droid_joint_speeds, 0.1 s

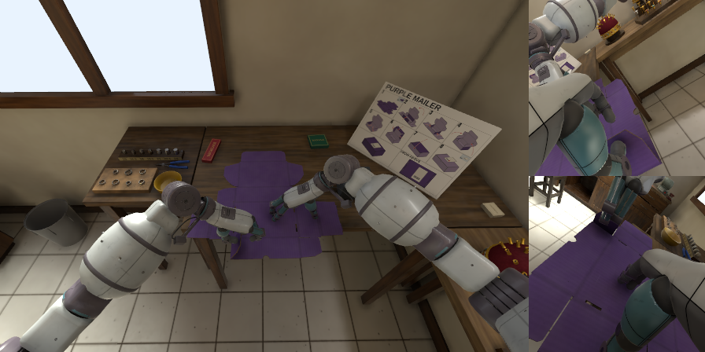R joints 39 38 -44 99 76 -71 -55, 564 -109 22, 1 1 -100, -2 100 1, 119, tips 21 -14 152, 30 130 154, 6 130 154. L joints 21 34 -29 115 71 -74 -50, 458 61 51, 1 -16 -99, -3 99 -16, 20, tips 25 -30 133, 25 -86 135, 8 -55 93. Torso joints 551. Base. Head 0 49. Camera 128 -1 729, 66 0 -75, 0 -100 0

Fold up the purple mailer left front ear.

[0.00, 0.00, 0.00, 0.00, 0.00, 0.00, 0.00, 0.00, 0.000, 0.000, 0.000, 0.000, 0.000, 0.000, 0.000, 0.000, 0.000, 0.06, -0.16, -0.21, -0.09, -0.34, 0.05, 0.06, 0.84, 0.000, 0.000, 0.000, 0.000, 0.000, 0.000, 0.000, 0.000, 0.000, 0.000, 0.000, 0.000, 0.00, 0.00, 0.00]
